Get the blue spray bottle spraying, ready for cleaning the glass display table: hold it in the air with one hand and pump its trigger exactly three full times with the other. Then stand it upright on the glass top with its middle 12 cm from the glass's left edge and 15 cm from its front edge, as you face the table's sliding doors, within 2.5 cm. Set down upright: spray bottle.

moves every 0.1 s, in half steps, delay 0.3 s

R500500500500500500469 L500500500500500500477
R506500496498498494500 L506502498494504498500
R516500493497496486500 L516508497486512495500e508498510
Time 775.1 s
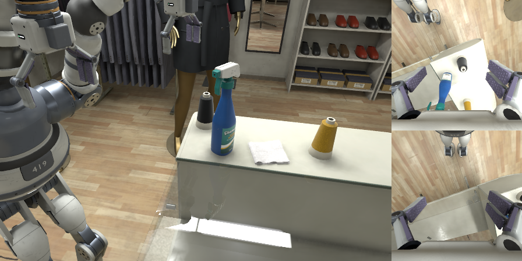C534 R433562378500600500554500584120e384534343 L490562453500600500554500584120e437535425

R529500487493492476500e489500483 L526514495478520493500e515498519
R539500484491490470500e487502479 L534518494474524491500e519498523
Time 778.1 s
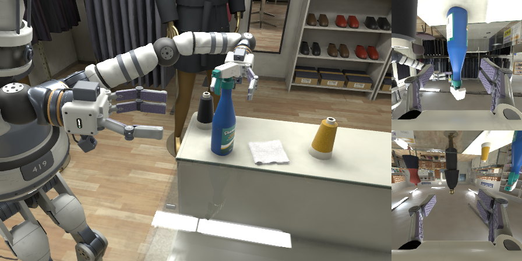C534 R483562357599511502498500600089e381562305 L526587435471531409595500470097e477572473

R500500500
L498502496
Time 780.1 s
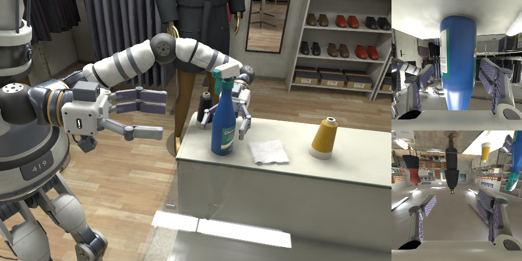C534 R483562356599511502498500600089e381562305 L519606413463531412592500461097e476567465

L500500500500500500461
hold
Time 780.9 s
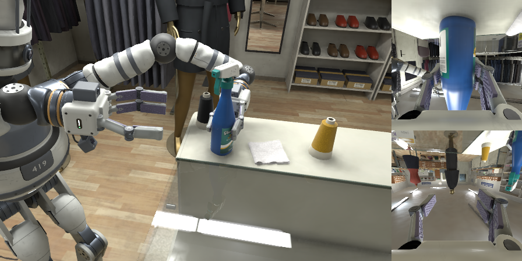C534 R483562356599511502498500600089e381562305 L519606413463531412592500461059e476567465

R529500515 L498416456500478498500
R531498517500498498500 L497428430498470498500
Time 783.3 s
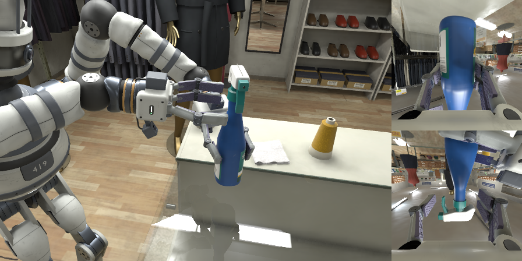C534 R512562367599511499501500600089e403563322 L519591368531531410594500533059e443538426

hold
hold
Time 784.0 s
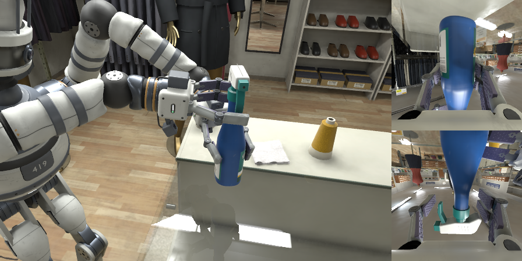C534 R520562367599511495505500600089e408564330 L519591368531531410595500533059e443538426

hold
R498500500500500500460
R498500502500500500468
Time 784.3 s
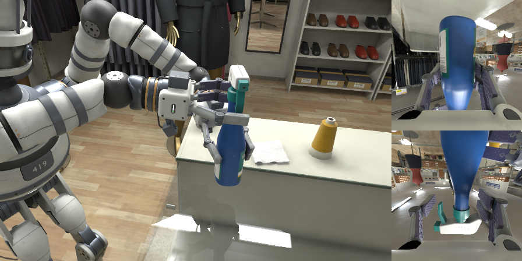C534 R520562367599511495505500600089e408564330 L519591368531531410595500533059e443538426

hold
hold
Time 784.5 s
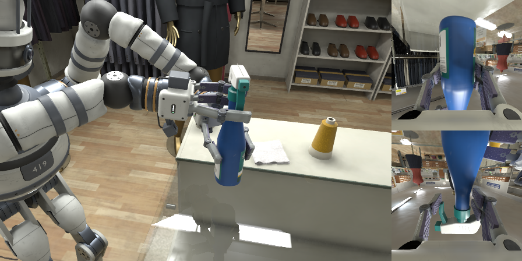C534 R520562367599510495505500600055e408564330 L519590368531530410594501533059e443538426

hold
hold
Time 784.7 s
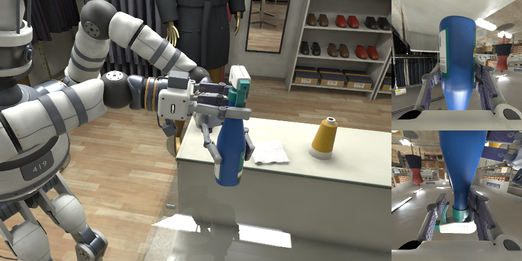C534 R520562367599511495505500600046e408564330 L519591368531531410594501533059e443538426

hold
R500498500498500500533
hold
R500500500
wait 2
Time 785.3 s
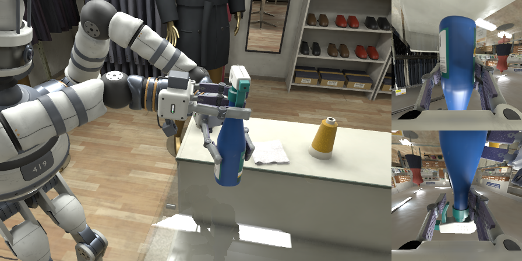C534 R520562367599510495505500600046e408564330 L519591368531531410594501533059e443538426

hold
hold
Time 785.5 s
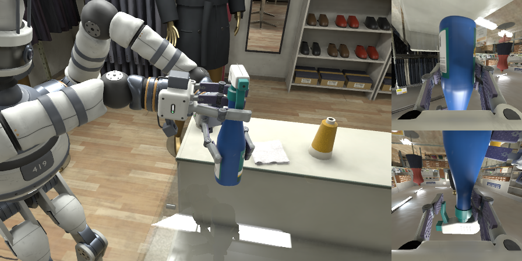C534 R520562367599510495505500600068e408564330 L519591368531530410595500532059e444538427

R500498500
hold
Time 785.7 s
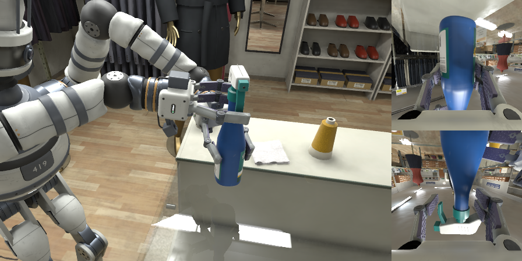C534 R520562367599510495505500600079e408564330 L519591368531531410595500533059e443538426

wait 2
R498500502500500500460
R498500500500500500460
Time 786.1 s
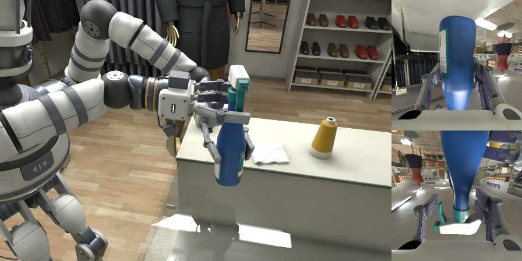C534 R520562367599511495505500600079e409564331 L519591368531531410595500533059e443538426

R498500500500500500460
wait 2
R500498502500498500465
L498498500502500498500
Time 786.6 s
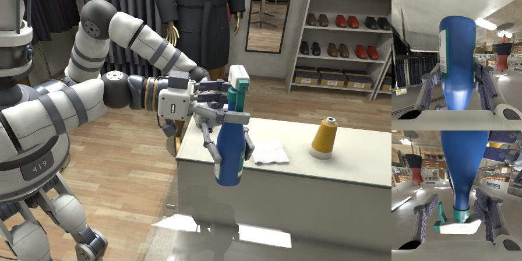C534 R520562367599511495505500600076e408564330 L519591368531531410595500533059e443538426

R500498498500500500500
hold
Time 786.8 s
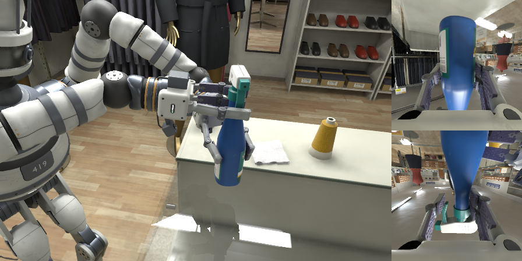C534 R520562367599511495505500600046e408564330 L519591368531531410594501533059e444538426

hold
hold
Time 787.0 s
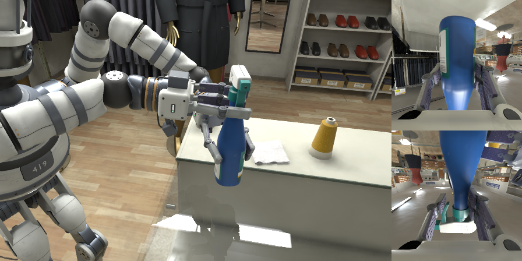C534 R520562367599511495505500600046e408564330 L519591368531531410594501533059e443538426

hold
R500498498500500500533
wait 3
R500500502
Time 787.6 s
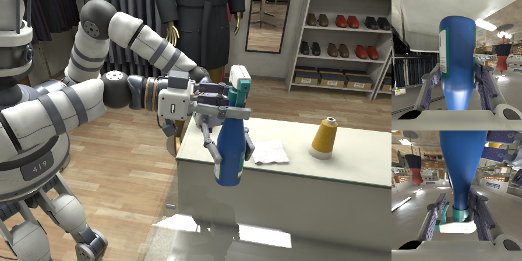C534 R520562367599511495505500600045e408564330 L519591368531531410594501533059e443538426

hold
hold
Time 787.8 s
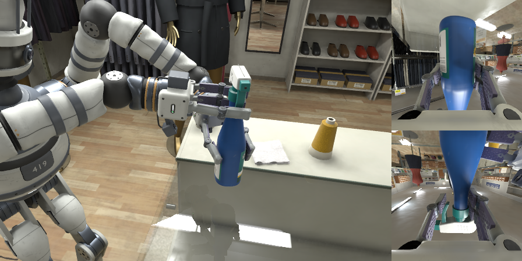C534 R520562367599511495505500600052e408564330 L519590368531531410594501533059e443538426

hold
hold
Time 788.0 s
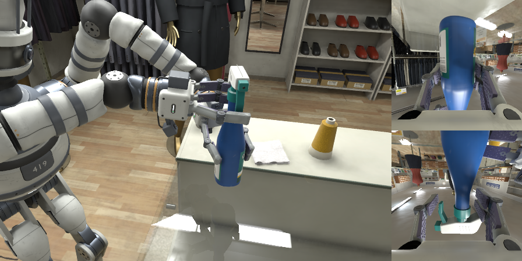C534 R520562367599511495505500600079e408564330 L519591368531531410594500533059e443538426

hold
hold
hold
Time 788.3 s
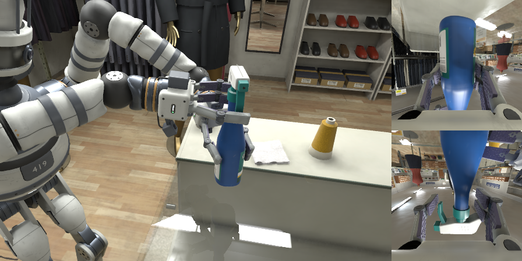C534 R520562367599511495505500600079e408564330 L519591368531531410594500533059e443538426

R500498500500500500460
R500498500500500500460
R498498502500500500460
R498500502
R498500502500500500463
R500500500
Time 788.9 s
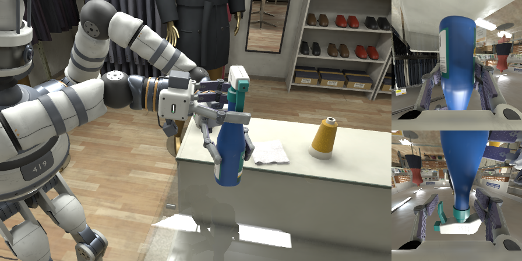C534 R520562367599511495505500600077e408564330 L519591368531531410594500533059e443538426

R500500498498500500500
hold
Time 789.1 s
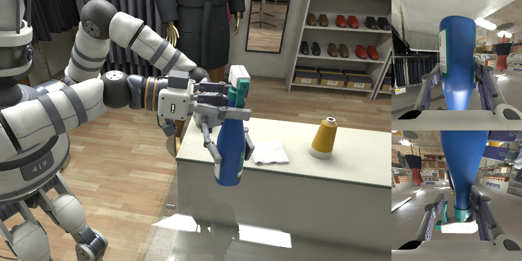C534 R520562368599511495505500600046e408564330 L519591368531531410594501533059e443538426

hold
hold
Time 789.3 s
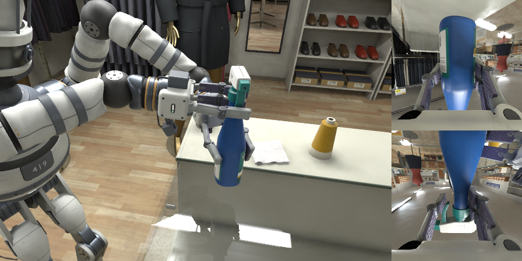C534 R520562367599511495505499600046e408564330 L519591368531531410594501533059e443538426

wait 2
R500500498498500500540
R500500498498500500540
R500500498498500500540
R500500498498500500540
R500500504498500500532
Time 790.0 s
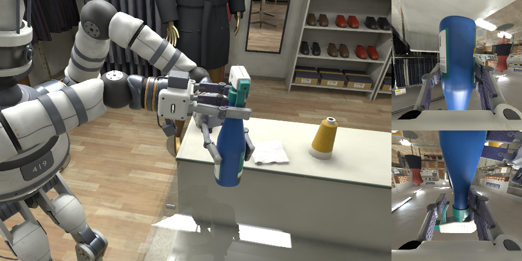C534 R520562367599511495505500600046e408564330 L519591368531531410594501533059e443538426

hold
R498498502500500500500
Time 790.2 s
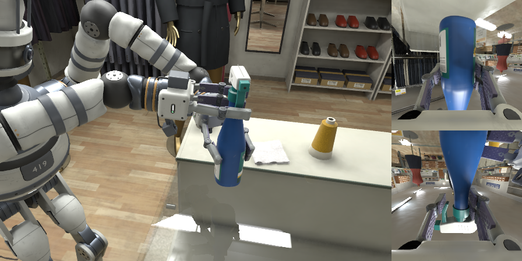C534 R520562367599511495505500600055e408564330 L519591368531531410594501533059e443538426

hold
hold
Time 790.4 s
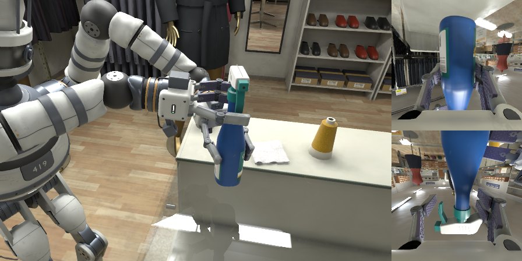C534 R520562367599511495505500600086e408564330 L519591368531531410594500533059e443538426

hold
hold
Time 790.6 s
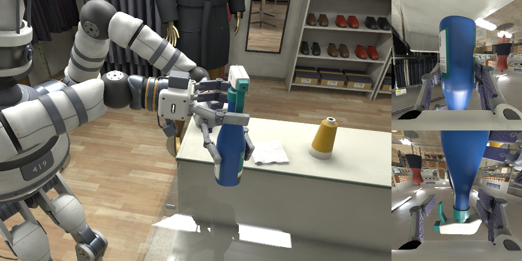C534 R520562367599511495505500600087e408564331 L519591368531531410594500533059e443538426

hold
R472500501
R444500501
R412498500
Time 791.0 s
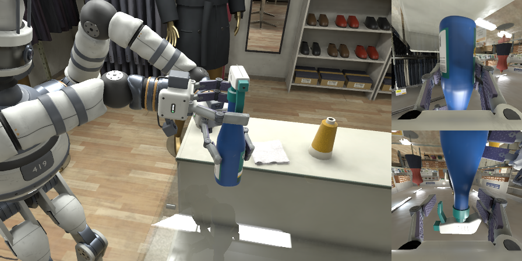C534 R520562367599511495505500600087e408564331 L519591368531531410594500533059e443538426

R396498497 L498498500
R391498485e439488437 L500510502
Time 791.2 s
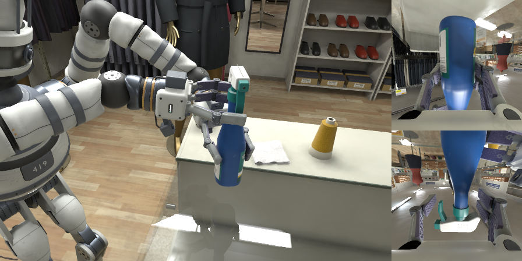C534 R517562367599511495505500600087e408564330 L519591368531531410594500533059e443538426

R393498469 L500524502
R414500450 L500538502
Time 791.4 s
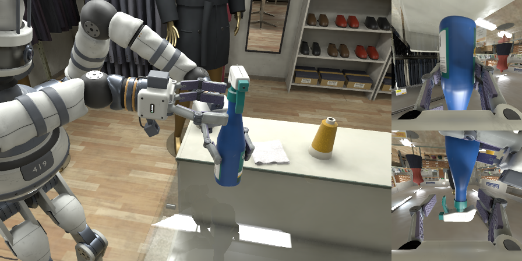C534 R508562367599510495505500600087e404562325 L519591368531531410594500533059e443538426

R437500441 L500544500
R460500446 L500542500
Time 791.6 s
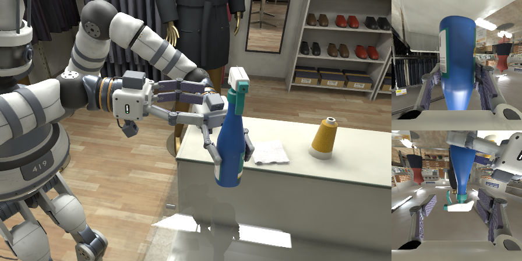C534 R498562366599510495505500600087e398560319 L519592368531531410594500533059e444538426

R476500459 L498536500
R489500477 L498530502500500498500
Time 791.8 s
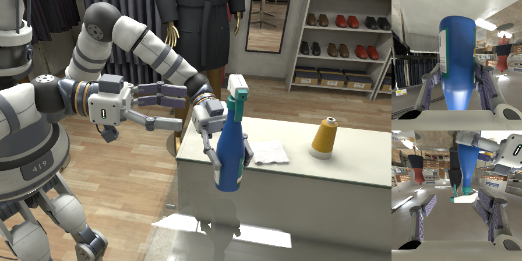C534 R490562361599510495505500600087e391560313 L519596368531531410594500533059e445539426

L498524502
L500516502
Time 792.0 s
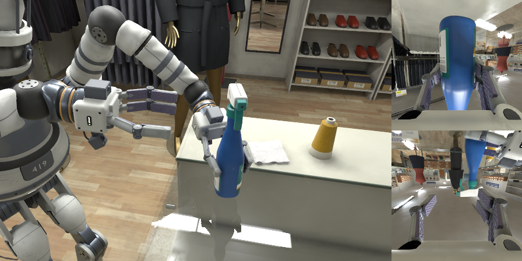C534 R486562356599510495505500600087e386561308 L519601368531531410594500533059e448541425

L500510502
hold
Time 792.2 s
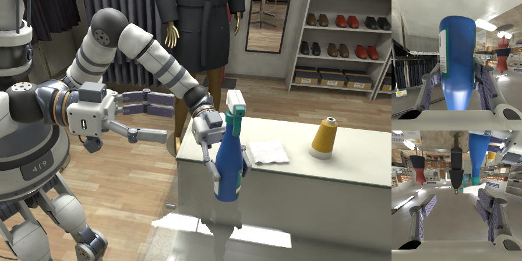C534 R485562354599511495505500600087e383562306 L519604368532531410594499533059e449542425

R498500500
hold
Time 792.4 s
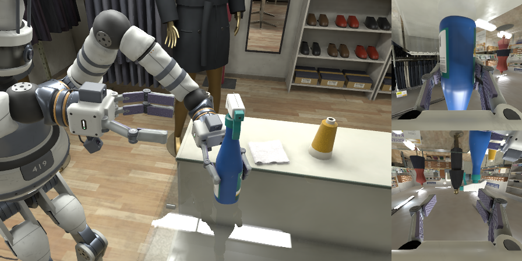C534 R486562354599511495505500600087e383562306 L519605368532530410594499533059e450543424

hold
hold
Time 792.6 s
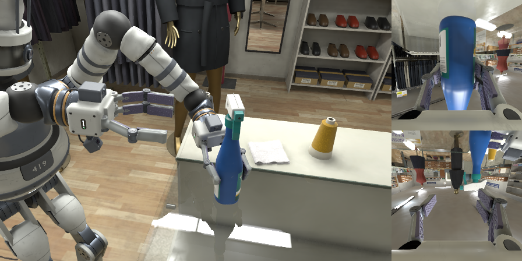C534 R485562354599511495505500600087e383561307 L519605368532530410594499533059e450543425

L500498500
hold
hold
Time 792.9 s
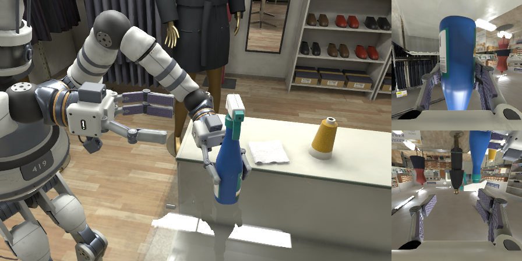C534 R485562354599511495505500600087e383562306 L519605368532530410594499533059e450543425

hold
L500500500500500500533
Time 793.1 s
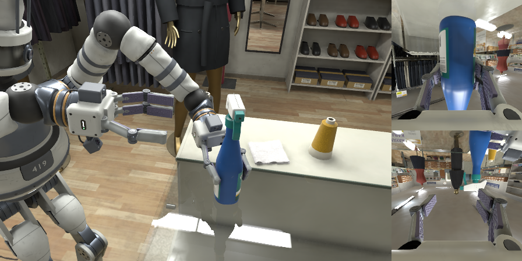C534 R485562354599511495505500600087e383562306 L519605368532531410594499533059e450543425

hold
hold
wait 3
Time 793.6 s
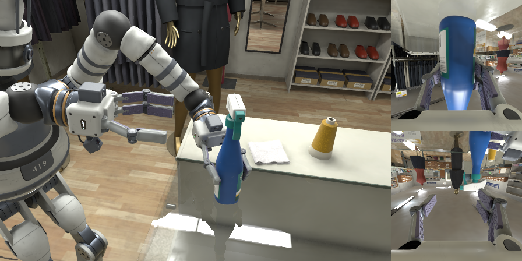C534 R485562354599511495505500600087e383562306 L519606368532531410594500533059e450543425

hold
hold
